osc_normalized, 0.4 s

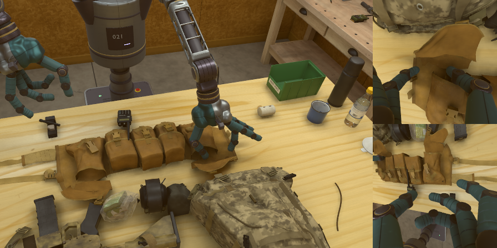R 817 -361 250, 28 31 -91, 0 -95 -33, 36, tips 0 -70 232, 37 78 235, 0 -6 220, -37 -34 165. L 1050 230 46, 32 14 -94, -1 -99 -15, 83, tips 0 50 232, 37 -171 200, 0 -61 235, -37 -171 200. Camera 1791 -217 1036, -65 27 -71, 31 95 7

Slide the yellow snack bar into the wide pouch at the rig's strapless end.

[0.000, 0.000, 0.000, 0.000, 0.000, 0.000, 0.65, 0.000, 0.000, 0.000, 0.000, 0.000, 0.000, 0.000, 0.000, 0.000, 0.000, 0.000, 0.000, 0.007, -0.008, 0.009, -0.013, -0.039, 0.091, -0.01, 0.000, 0.000, 0.000, 0.000, 0.000, 0.000, 0.000, 0.000, 0.000, 0.000, 0.000, 0.000]
